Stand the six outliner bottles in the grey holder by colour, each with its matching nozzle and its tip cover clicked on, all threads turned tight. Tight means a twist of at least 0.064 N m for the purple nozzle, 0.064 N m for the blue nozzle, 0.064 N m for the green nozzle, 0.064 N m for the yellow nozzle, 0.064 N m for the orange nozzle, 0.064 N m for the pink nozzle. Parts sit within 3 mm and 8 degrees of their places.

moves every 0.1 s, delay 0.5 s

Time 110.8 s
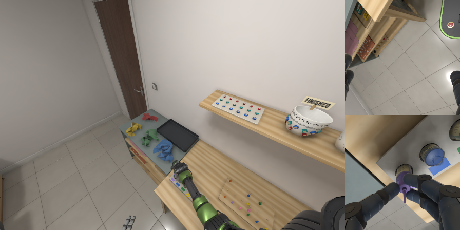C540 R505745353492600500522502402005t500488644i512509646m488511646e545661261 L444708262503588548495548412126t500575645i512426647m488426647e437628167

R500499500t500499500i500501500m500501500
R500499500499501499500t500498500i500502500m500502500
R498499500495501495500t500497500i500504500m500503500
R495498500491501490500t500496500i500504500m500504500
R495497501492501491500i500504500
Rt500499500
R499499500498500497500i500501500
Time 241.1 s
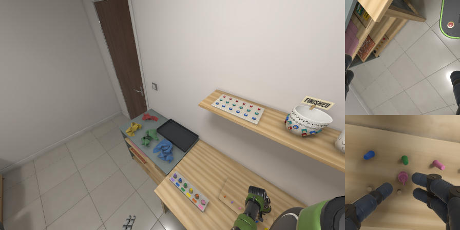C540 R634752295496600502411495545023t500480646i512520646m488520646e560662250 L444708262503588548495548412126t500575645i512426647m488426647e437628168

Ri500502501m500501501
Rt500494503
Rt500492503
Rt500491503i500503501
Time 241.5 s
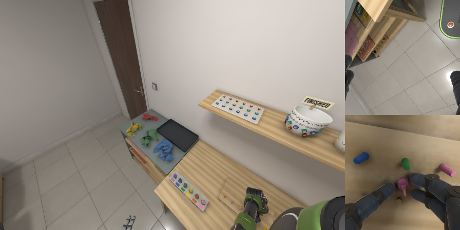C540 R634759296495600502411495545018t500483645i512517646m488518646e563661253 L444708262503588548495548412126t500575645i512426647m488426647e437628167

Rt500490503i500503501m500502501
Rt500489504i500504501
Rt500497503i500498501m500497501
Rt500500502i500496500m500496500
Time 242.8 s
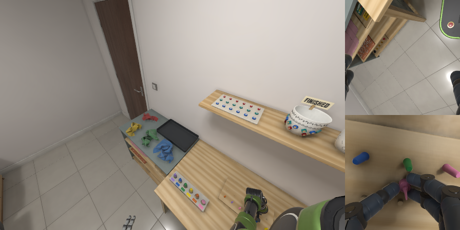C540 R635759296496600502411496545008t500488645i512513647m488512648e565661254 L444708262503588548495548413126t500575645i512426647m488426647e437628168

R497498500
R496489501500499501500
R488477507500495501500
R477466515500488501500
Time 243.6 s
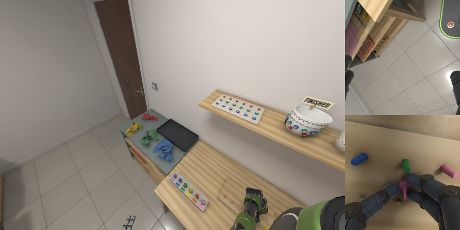C540 R634758296496600502411495545006t500488644i512512646m488511646e563661253 L444708262503588548495548412126t500575645i512426647m488426647e437628168

R410487526501434502500
R408490518501432501500
R406492508501432501500
R406493499501434501500
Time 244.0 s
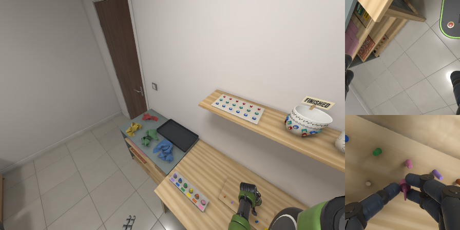C540 R621748304495600500402495518006t500488644i512512646m488511646e555662247 L444708262503588548495548412126t500575645i512426647m488426647e437628168

R409494490501440501500
R416495485501448502500
R431498483501461502500
R448501485500474502500
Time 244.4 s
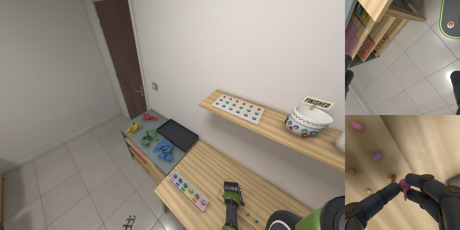C540 R593744313495600496413494450006t500488644i512512646m488511646e548662233 L444708262503588548495548412126t500575645i512426647m488426647e437628168

R468502489500486502500
hold
hold
hold
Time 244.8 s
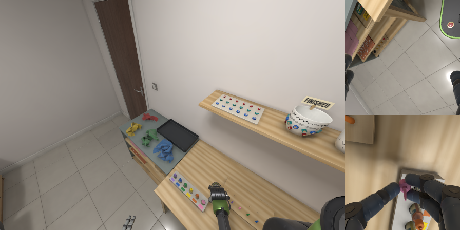C540 R565742310499600494460494409006t500488644i512512646m488511646e549659218 L444708262503588548495548412126t500575645i512426647m488426647e437628168

hold
hold
R500502501503500500500
R500503502506500500500
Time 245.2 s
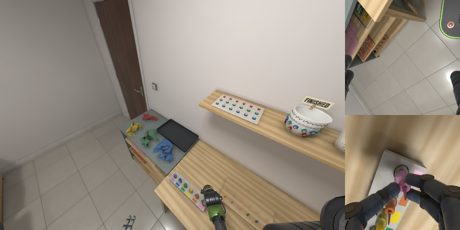C540 R554742307499600494476494403006t500488644i512512646m488511646e554657212 L444708262503588548495548412126t500575645i512426647m488426647e437628168

R500503502506500500500
R500503501
R500503501t500506497i500496499
R500504500
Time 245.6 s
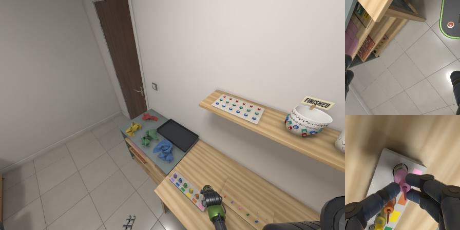C540 R554742307498600494476494403006t500488644i512512646m488511646e554657212 L444708262503588548495548412126t500575645i512426647m488426647e437628168

R500504501
R500504501
hold
hold
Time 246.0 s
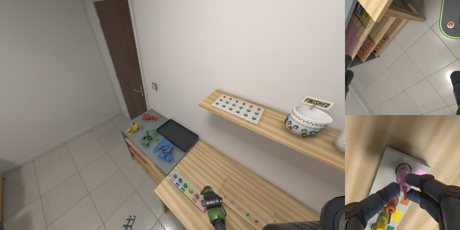C540 R554743308498600499476499403006t500488644i512512646m488511646e554656211 L444708262503588548495548412126t500575645i512426647m488426647e437628168

Rt500504499i500494498
hold
R500500500
hold
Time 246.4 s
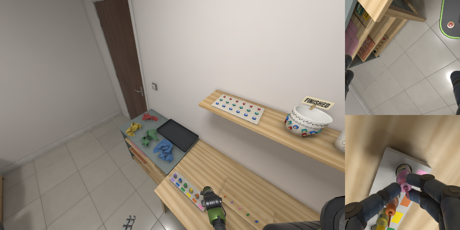C540 R554744308498600500476499403005t500490643i512513647m488511646e554657211 L444708262503588548495548412126t500575645i512426647m488426647e437628168

Rt500506498i500493498m500496499
R500501500t500508496i500492497m500494498
R499502500500502500500
R499503500500514500500t500508496i500492497
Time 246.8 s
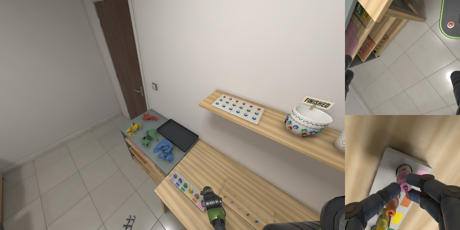C540 R554744308498600500476499403006t500489644i512513647m488511646e554657211 L444708262503588548495548412126t500575645i512426647m488426647e437628168

R500503500500528500500t500508497i500491497
R501503499500545500500
R502502500500558500500
R502502500500567500500
R502502500501572499500
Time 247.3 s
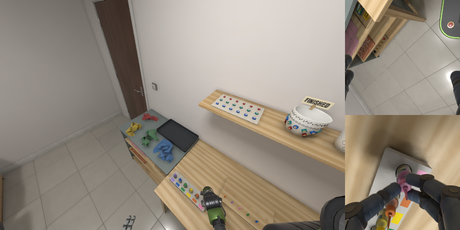C540 R554745308498600500476499403005t500490644i512512647m488511646e554657211 L444708262503588548495548412126t500575645i512426647m488426647e437628168

R501502500500574498500
R501502499500575498500
R500502499499575499500
R500502498499575499500
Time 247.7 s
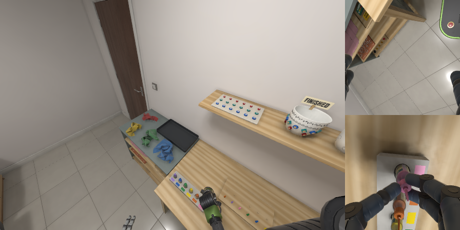C540 R554745307497600500434498425005t500490644i512512646m488510646e558658217 L444708262503588548495548413126t500575645i512426647m488426647e437628168

R499502499499575500500
R499502499499575500500
R499502499501575502500
R499502498504575503500
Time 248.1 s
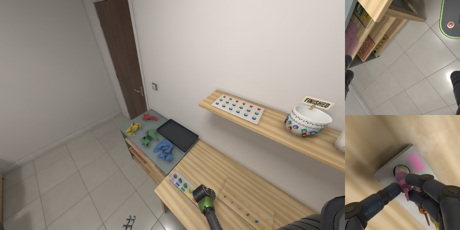C540 R555745307498600502401498485005t500490644i512512646m488510646e558660225 L444708262503588548495548413126t500575645i512426647m488426647e437628168

R499502498504575503500
R499502499503575504500
R499502500499575504500
R499502501495575504500
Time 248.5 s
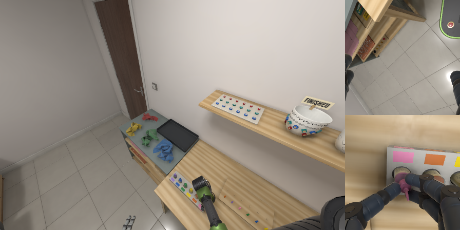C540 R554745307500600504428497569004t500490644i512512646m488510646e554662237 L444708262503588548495548413126t500575645i512426647m488426647e437628168

R498502502493575504500
R498502502494575503500
R499502502496575503500
R499502501498576502500
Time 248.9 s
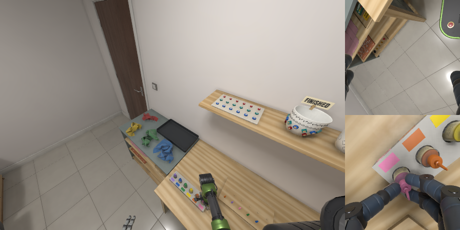C540 R554745306502600508490492599004t500490644i512512647m488510646e553662237 L444708262503588548495548412126t500575645i512426647m488426647e437628168

R499502501499576502500
R499502501500576501500
R500502501501576501500
R500502501501576501500
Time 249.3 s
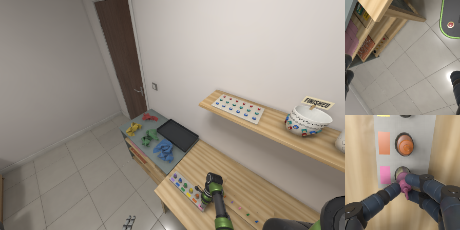C540 R554745307503600501573497569004t500490644i512512646m488510646e552662237 L444708262503588548495548412126t500575645i512426647m488426647e437628168

R500502501501575501500
R501502501501575501500
R501502501502570501500
R501502501502563500500
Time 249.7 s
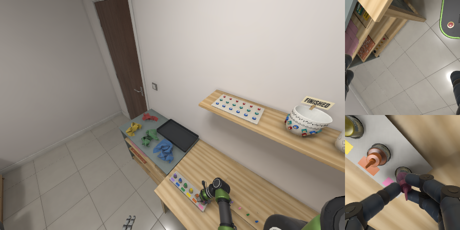C540 R554745307502600498600498504004t500490644i512512647m488510646e549662231 L444708262503588548495548412126t500575645i512426647m488426647e437628168

R500502501502546500500
R499501501502528500500
hold
hold
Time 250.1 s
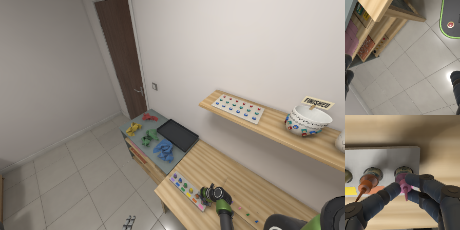C540 R554746308500600496572497430004t500490644i512512646m488510646e547659219 L444708262503588548495548413126t500575645i512426647m488426647e437628168

hold
R500502500
Rt500507497m500496499
Rt500503499i500496499m500498500
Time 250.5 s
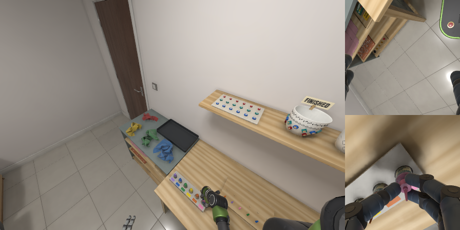C540 R554746308499600498523498403004t500490644i512512647m488510646e549657213 L444708262503588548495548413126t500575645i512426647m488426647e437628168

R500501500t500499500i500501500m500501500
R500500500t500498500i500502500m500502500
Rt500497500i500503500m500503500
R499500500497489499500t500496500i500504500m500504500
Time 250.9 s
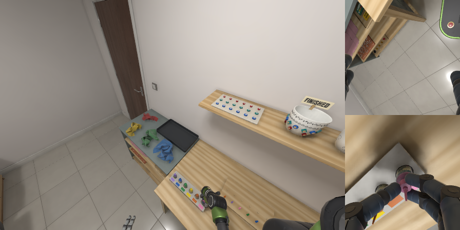C540 R554745308499600499519499402005t500490644i512512647m488510646e549657212 L444708262503588548495548413126t500575645i512426647m488426647e437628168

R497500500494473496500m500504500
R497500500493455495500i500503500m500504500
R497500499495442496500t500498501
R498499499498434499500t500497501m500502500
R498499499500429501500
R499499499500426502500m500501500
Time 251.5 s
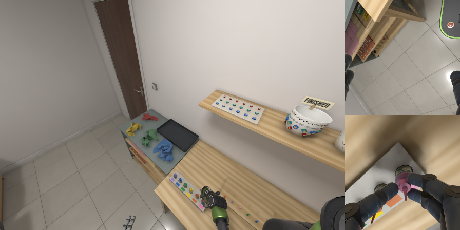C540 R554745308499600497524497403013t500485644i512516647m488514646e549657212 L444708262503588548495548412126t500575645i512426647m488426647e437628168

R500499499500425501500
R500500498500425501500
R501500498499426501500
R502500498499426501500t500499501
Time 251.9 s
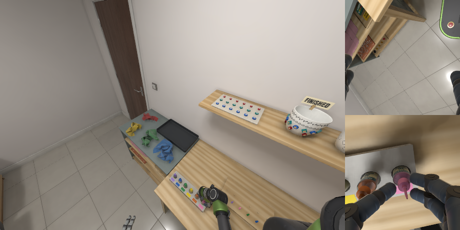C540 R553746307508599493575490434018t500483645i512518647m488517646e549659218 L444708262503588548495548412126t500575645i512426647m488426647e437628168

R502500499499426500500
R503500499499425500500
R503499500499425500500
R503500499498426499500
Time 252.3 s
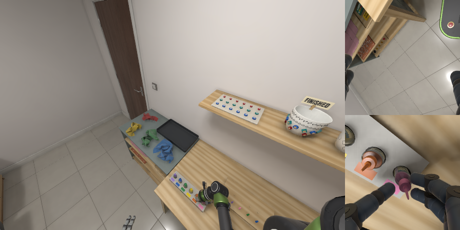C540 R553746306509600503598490519020t500482645i512518647m488518646e550661228 L444708262503588548495548412126t500575645i512426647m488426647e437628168

R502499500498426499500
R502500500498426499500
R502499501499426500500
R502499502499426500500
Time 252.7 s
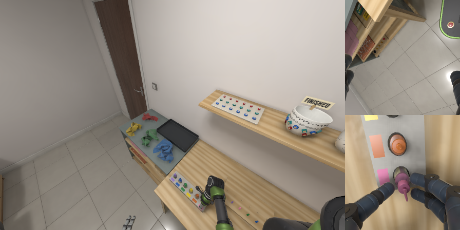C540 R554746306505599508561490578021t500481646i512518647m488518646e551662233 L444708262503588548495548412126t500575645i512426647m488426647e437628168

R501499501499425500500
R501500501500425499500
R500500501500425499500
R500500502500425499500
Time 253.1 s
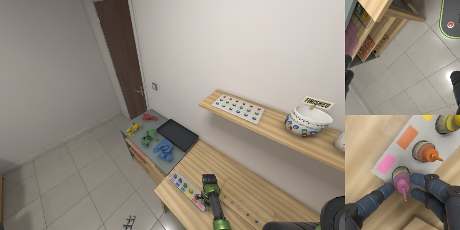C540 R555746306499600509485491598021t500481646i512518647m488518646e553662237 L444708262503588548495548412126t500575645i512426647m488426647e437628168

R499500502500426499500
R499499502500426499500
R499500501501426500500
R498499501501425500500
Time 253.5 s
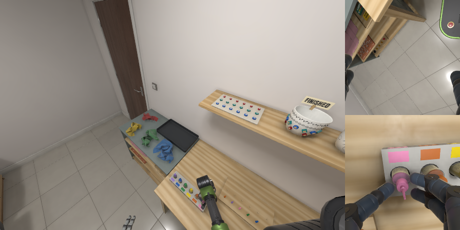C540 R555746307492600505418490557021t500481646i512518647m488518646e554662234 L444708262503588548495548412126t500575645i512426647m488426647e437628168

R498500501501425500500
R498499501502430500500
R498499501502437500500
R499499502502453500500
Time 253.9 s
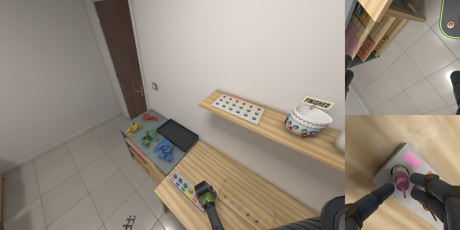C540 R554746308491600497403491480021t500481646i512518647m488518646e556661227 L444708262503588548495548412126t500575645i512426647m488426647e437628168

R500499502502472500500
hold
R500500501
hold
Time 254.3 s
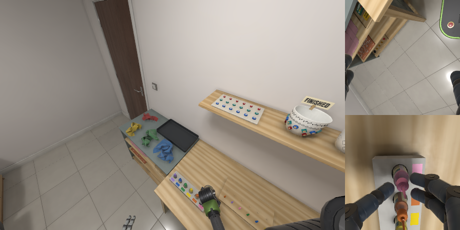C540 R554745308496599490454490412021t500481646i512518647m488518646e555659217 L444708262503588548495548412126t500575645i512426647m488426647e437628168

hold
Rt500502500i500499500
R500501500t500506500i500495500m500496500
hold
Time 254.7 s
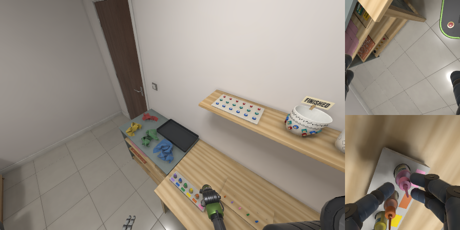C540 R554745308498600491477491403021t500481646i512518647m488518646e554658215 L444708262503588548495548412126t500575645i512426647m488426647e437628168

R500502500t500506500i500494500m500496501
Rt500506499i500497499m500495500
R500502500t500501500i500500499m500495500
R500502500500502500500m500494499
R501502500500515500500m500495500
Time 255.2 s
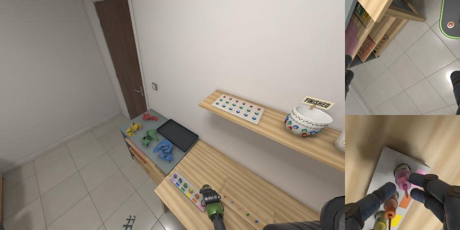C540 R554745308498600491477491403015t500484646i512516647m488516646e554658215 L444708262503588548495548412126t500575645i512426647m488426647e437628168

R501501499500531500500m500495500
R502501499500549500500i500500501m500496500
R503501500500562500500t500506497i500497499m500498498
R503500501500569500500t500510496i500494498m500496497
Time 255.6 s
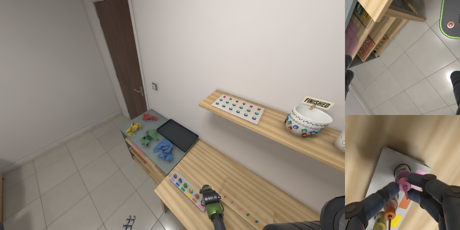C540 R554746308498600492477491403009t500487646i512515647m488511647e554658216 L444708262503588548495548412126t500575645i512426647m488426647e437628168

R503500500500573499500t500513495i500491497m500495497
R503500499500574499500t500513494i500491496m500495497
R502500498500574499500t500513494i500489495m500495497
R501500497500574499500t500513494i500486495m500495498
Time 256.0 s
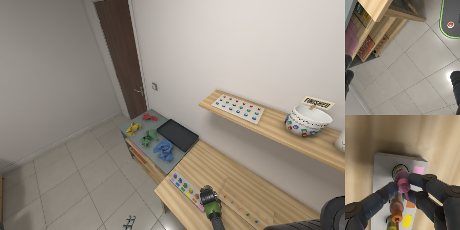C540 R554746308495600492446490417007t500487646i512515647m488506647e555659217 L444708262503588548495548412126t500575645i512426647m488426647e437628168

R500499497499573499500
R500500497499573499500i500485494m500497499
R500500497498573500500t500511495i500484494
R499500498499573500500
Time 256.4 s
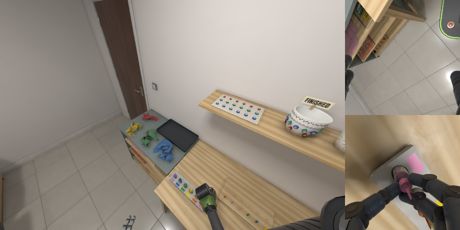C540 R555747307490600498403490479001t500491644i512516647m488501643e556660223 L444708262503588548495548412126t500575645i512426647m488426647e437628167

R499500498499573500500
R498500499499573500500
R498500499499573501500
R497500500499573501500
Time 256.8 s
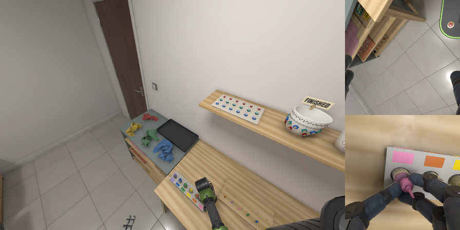C540 R555747307493600507424490564000t500492644i512516647m488500643e554662233 L444708262503588548495548412126t500575645i512426647m488426647e437628168

R497500501500574501500
R497500501500574501500
R497500502500574501500
R497500503500574501500
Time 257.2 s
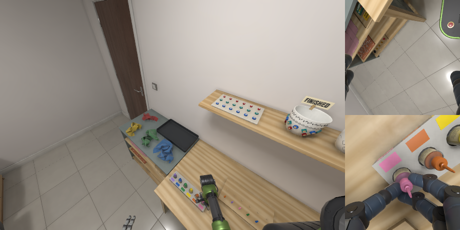C540 R554747306499600509483491598000t500491644i512516647m488500643e553662236 L444708262503588548495548412126t500575645i512426647m488426647e437628168

R497500503500574501500
R497500503500574501500
R498500502500572500500t500509496i500486494m500498499
R499500502500567501500t500510496i500485494m500498499
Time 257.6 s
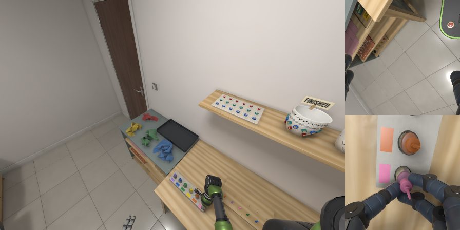C540 R554747306506600507558491581000t500491644i512516647m488499643e552662236 L444708262503588548495548412126t500575645i512426647m488426647e437628168

R499500502501558501500i500485493m500498499
R499500501501540501500t500505498i500489495m500501501
Rt500509496i500491497
Rt500510495i500490497m500501501
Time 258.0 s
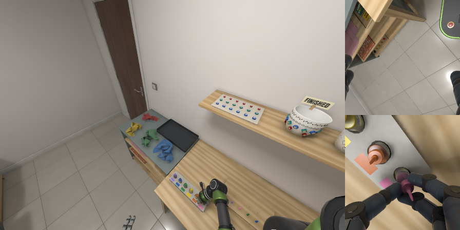C540 R553747307509600500599491504000t500492644i512515647m488499642e550661228 L444708262503588548495548412126t500575645i512426647m488426647e437628168

Rt500512494i500489496m500499500
hold
Ri500488495
Rm500499500
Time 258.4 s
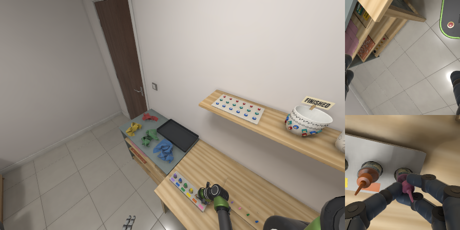C540 R553747307507600496589492455000t500493644i512514646m488498642e548660223 L444708262503588548495548412126t500575645i512426647m488426647e437628168

Rt500506497i500491497m500504502
R501500497t500496500i500498499m500513504
R501499497t500489502i500502500m500519505
Rt500488502i500502500m500521505
R500498497m500523506
R501499497499496499500t500496501m500524506
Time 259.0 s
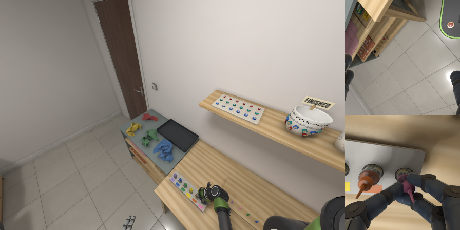C540 R553747307507600496587492452000t500494643i512514646m488497642e548660222 L444708262503588548495548412126t500575645i512426647m488426647e437628167

R501499497499482499500i500496498m500525506
R502500497500465499500i500494498m500524506
R502500497500446500500m500508502
R501500498500435500500i500497499m500494499
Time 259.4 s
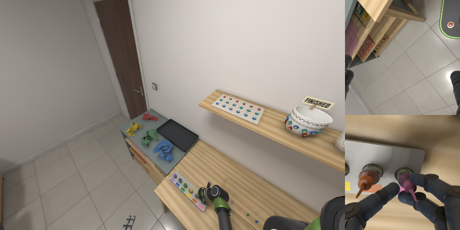C540 R553746307507600496587492452008t500485645i512519647m488502642e548660222 L444708262503588548495548412126t500575645i512426647m488426647e437628167

R501500498499433500500i500499500m500489499
R500500499499440501500m500491498
R500500498499458501500m500495499
Ri500501500
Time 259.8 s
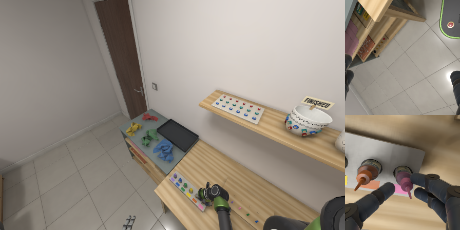C540 R553746307508600497593491465024t500481646i512518647m488526648e549660223 L444708262503588548495548413126t500575645i512426647m488426647e437628168

R500499499499490500500
hold
R500500500
hold
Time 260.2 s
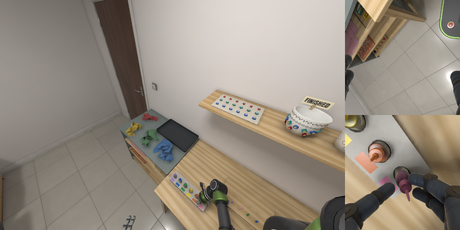C540 R553746306508600504592491539019t500481646i512516646m488518647e551662231 L444708262503588548495548412126t500575645i512426647m488426647e437628168

Rt500496500i500504500m500504500
Rt500492500i500508500m500508500
R501502500
R501506501499500501500
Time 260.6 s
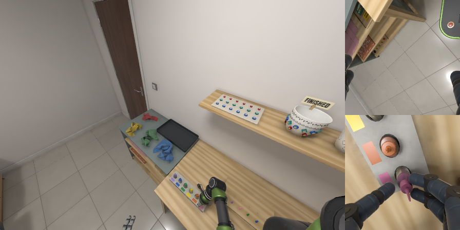C540 R553746306507600505585491551019t500481646i512517646m488517647e551662232 L444708262503588548495548412126t500575645i512426647m488426647e437628168

R501511502499500502500
R500514503498500503500
R500514502498501503500
R500510501
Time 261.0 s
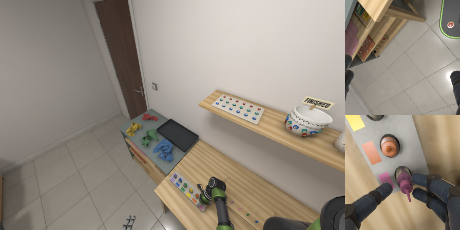C540 R553746306507600504585491552029t500476646i512522646m488522647e551662232 L444708262503588548495548412126t500575645i512426647m488426647e437628168

hold
R500502500500500501500
hold
R500500500
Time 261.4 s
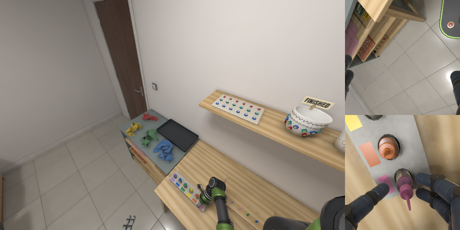C540 R553750307505600503585494552035t500473646i512525646m488525647e551662234 L444708262503588548495548412126t500575645i512426647m488426647e437628168

hold
Rt500505500i500496500m500496500
Ri500495500m500495500
R500501500t500506500m500495500
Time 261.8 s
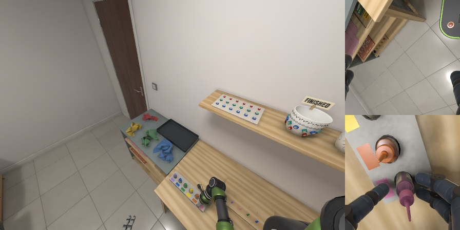C540 R553752307504600502586496551035t500473646i512525646m488525647e551662236 L444708262503588548495548412126t500575645i512426647m488426647e437628168

R500502500t500506500i500495500m500495500
R500502500500499500500t500506500i500495500m500495500
R501501499500495500500t500506500i500495500m500495500
R502501498500491500500t500503500i500495500m500500499
R502501498500486500500t500504498i500498499m500497499
